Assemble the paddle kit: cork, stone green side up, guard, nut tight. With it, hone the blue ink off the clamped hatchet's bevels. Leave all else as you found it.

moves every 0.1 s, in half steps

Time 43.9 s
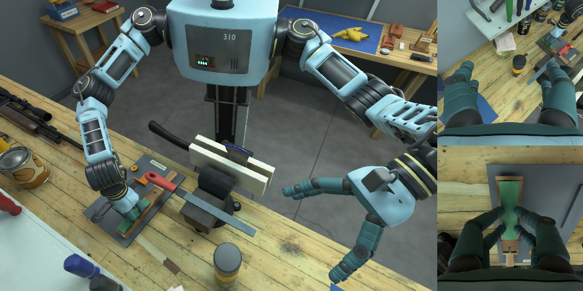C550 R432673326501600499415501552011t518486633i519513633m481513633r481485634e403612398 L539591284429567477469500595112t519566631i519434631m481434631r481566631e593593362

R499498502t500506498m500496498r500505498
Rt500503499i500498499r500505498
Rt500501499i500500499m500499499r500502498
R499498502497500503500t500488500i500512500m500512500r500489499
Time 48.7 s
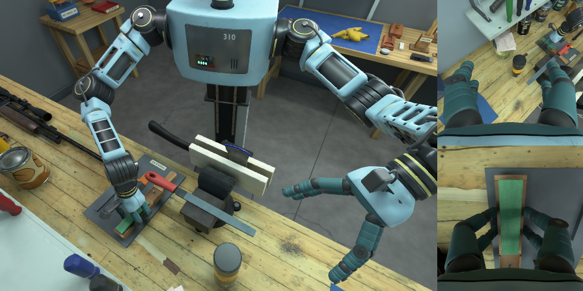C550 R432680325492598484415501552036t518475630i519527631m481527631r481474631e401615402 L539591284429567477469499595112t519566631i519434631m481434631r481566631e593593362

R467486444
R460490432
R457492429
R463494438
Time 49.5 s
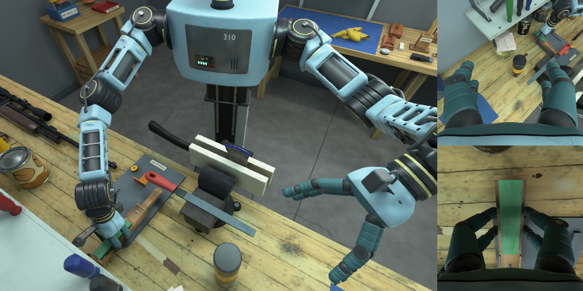C550 R421679307492598485415501552036t518475630i519527631m481527631r481474631e411611391 L539591284429567477469499595112t519566631i519434631m481434631r481566631e593593362

R498510499499500502500t500516496i500475491m500475491r500524492
R499508502t500505499i500491498m500491498r500509498
Rt500499500i500501500m500501500r500499500
Rt500497500i500503500m500503500r500497500
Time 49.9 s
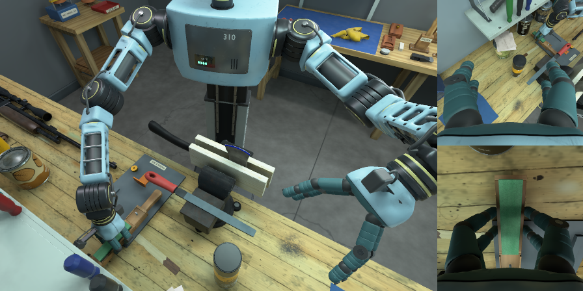C550 R421681307492598484415501552039t518473631i519528631m481528631r481473631e413611390 L539591284429567477469499595112t519566631i519434631m481434631r481566631e593593362

Rt500495500i500505500m500505500r500495500
Rt500491500i500508500m500509500r500491500
Rm500507500r500493500
Rt500496500i500504500m500504500
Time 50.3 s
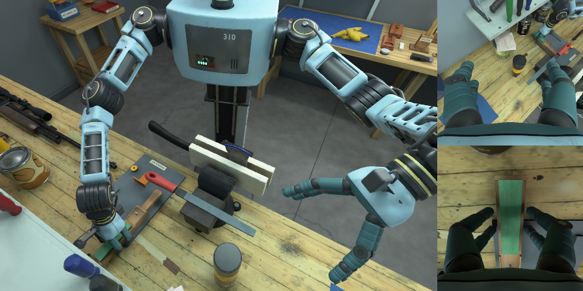C550 R421681307491598484415501552054t518465631i519535631m481535631r481466631e413611390 L539591284429567477469499595112t519566631i519434631m481434631r481566631e593593362

hold
hold
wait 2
R499476504
R500456506500504500500t500506501i500494500m500494500r500506500
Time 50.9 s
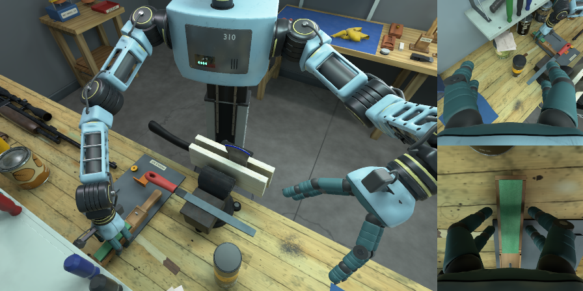C550 R421679307491598484415501552055t518464631i519536631m481536631r481464631e412611390 L539591284429567477469499595112t519566631i519434631m481434631r481566631e593593362

R502442522500518496500t500512501i500488500m500488500r500512500
R504444543501534492500t500512500i500488500m500488500r500512500
R506460565503554486500t500511500i500488500m500488500r500512500
R507478580504566484500t500504499i500494499m500494499r500505499
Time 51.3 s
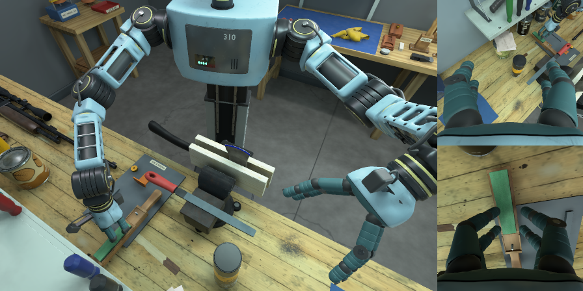C550 R422671314493599486427504568029t518478631i519523631m481523631r481477631e405610394 L539591284429567477469499595112t519566631i519434631m481434631r481566631e593593362

R507492589505576483500t500511497i500484495m500484495r500515496e457526554
R508500594507578483500t500503499i500495499m500495499r500504499
R510500594507580481500t500509498i500486496m500486496r500513496
R510500594507580481500t500497502i500504502m500504502r500497502
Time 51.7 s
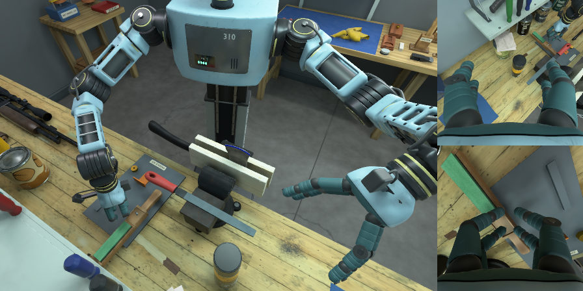C550 R424670329498600491464508593010t518486629i519512628m481512629r481487628e397614404 L539591284429567477469499595112t519566631i519434631m481434631r481566631e593592362

R510500594507580481500r500496502
R509502596507580481500
R509502596507580481500m500504501
R508500594506578481500
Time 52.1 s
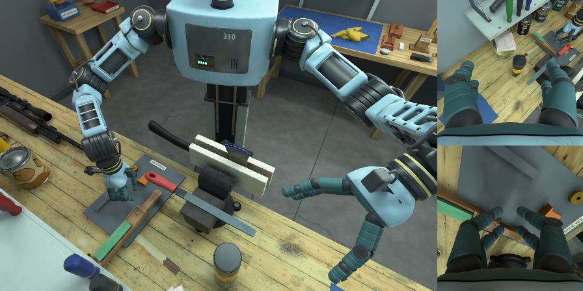C550 R425671344504600493510507599021t518481631i519518631m481518631r481482631e391616416 L539591284429567477469499595112t519566631i519434631m481434631r481566631e593592362

R507500589505574483500
R508500581507568483500
R508502566505556487500
R506504550504542489500
